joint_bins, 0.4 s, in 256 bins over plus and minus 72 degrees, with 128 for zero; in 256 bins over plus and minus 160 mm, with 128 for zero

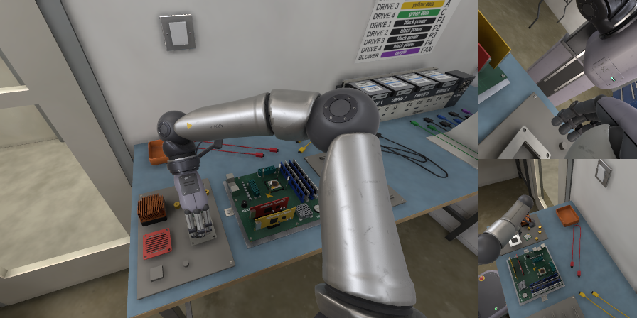R joints 131 32 46 95 154 94 51, 394 -106 63, 0 0 -100, -98 19 0, 56, tips 13 5 104, 18 74 106, 3 73 105, -11 74 103. Torso joints 652. Base. Head -30 42. Camera 123 -43 476, 64 -37 -67, -50 -87 0

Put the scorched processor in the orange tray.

130 128 129 127 129 130 129 177 128 128 128 128 128 128 128 128 128 128 128 128 128 128 128 128 128 128
